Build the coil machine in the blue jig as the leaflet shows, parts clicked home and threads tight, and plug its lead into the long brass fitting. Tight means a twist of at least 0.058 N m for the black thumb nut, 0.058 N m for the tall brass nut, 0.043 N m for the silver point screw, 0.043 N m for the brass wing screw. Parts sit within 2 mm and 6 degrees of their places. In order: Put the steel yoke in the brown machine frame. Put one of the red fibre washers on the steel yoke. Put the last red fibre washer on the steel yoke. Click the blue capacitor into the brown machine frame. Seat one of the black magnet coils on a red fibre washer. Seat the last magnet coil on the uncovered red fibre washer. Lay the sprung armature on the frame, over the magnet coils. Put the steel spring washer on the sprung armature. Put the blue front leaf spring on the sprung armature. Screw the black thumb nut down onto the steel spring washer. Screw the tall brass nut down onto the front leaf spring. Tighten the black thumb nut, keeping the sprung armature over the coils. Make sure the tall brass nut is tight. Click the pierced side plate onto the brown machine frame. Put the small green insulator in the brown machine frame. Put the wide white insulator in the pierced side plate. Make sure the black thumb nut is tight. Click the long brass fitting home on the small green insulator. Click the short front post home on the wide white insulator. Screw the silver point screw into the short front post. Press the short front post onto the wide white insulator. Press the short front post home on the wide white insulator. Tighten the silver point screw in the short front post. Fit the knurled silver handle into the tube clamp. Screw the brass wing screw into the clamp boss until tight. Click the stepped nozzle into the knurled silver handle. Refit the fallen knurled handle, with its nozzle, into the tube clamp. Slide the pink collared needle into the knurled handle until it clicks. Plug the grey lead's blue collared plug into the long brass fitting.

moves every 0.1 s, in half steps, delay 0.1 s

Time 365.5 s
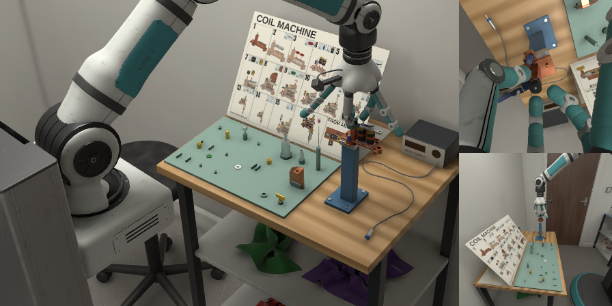C536 R556733592500600500544500590029t500478647i607466635m513518647r487518647l391465633e481621543

R500494498500448500500
R500494498500424500500i505498495
R498496498500418500500
R498498498500418500500i503499497
R500498498502418500500i502499498
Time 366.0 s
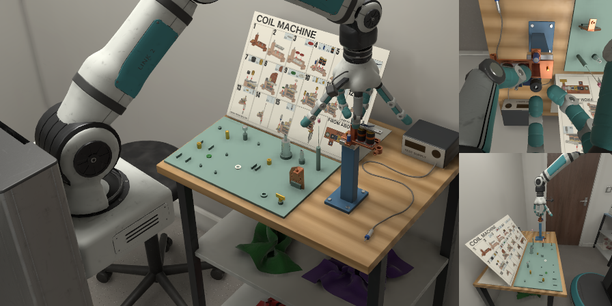C536 R556732592500600500490500600029t500478647i610464632m513518647r487518647l391465633e481621543

R500498498502438500500
R500498496500472500500i503499497
hold
hold
hold
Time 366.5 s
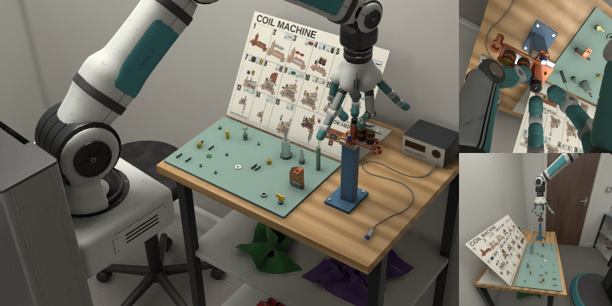C536 R556732592500600500456499590028t500478647i611464631m513518647r487518647l391465633e481621543

R498498498500498498500
R498498498500494500500
hold
hold
R500498498500536498500
R500498498500568498500
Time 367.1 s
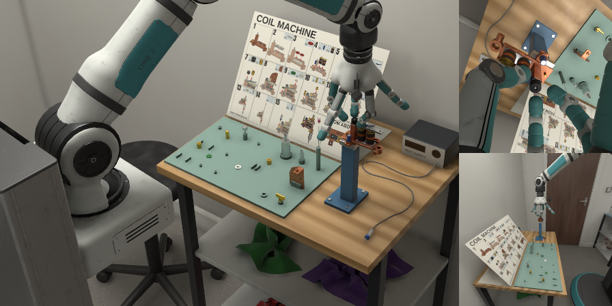C536 R556732592500600500457500590029t500478647i611464631m513518647r487518647l391465633e480621543

R498500498500552500500
R498502498
hold
R498500498502500500500
R498498498
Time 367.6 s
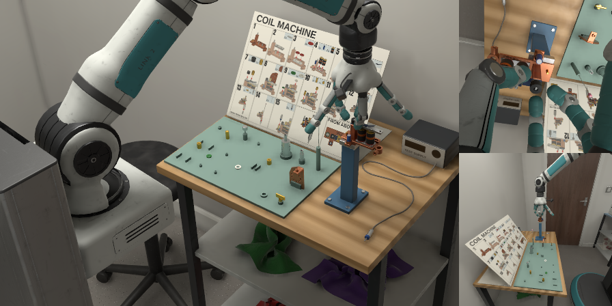C536 R556733592500600500485500599029t500478647i611464631m513518647r487518647l391465633e481621543

R498498498500500500500
R500498498
Rt500502500i502499498m499498500r501498500
Rt500505500m497496500r503495500
Rt500505500
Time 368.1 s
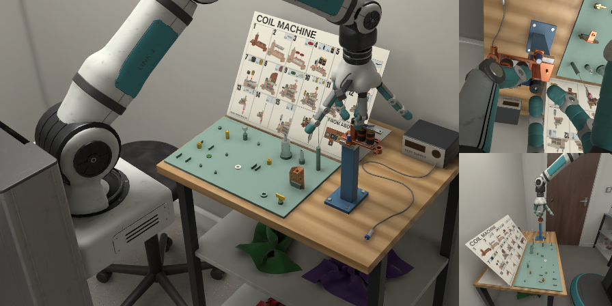C536 R556733592500600500485500599028t500478647i611464631m513518647r487518647l391465633e481621543

Rt500505500m496496500r503495500
Rt500505500m496496500r504495500
Rt500505500m496495500r504495500
Rt500506499m497495499r504495499
Rr501498499
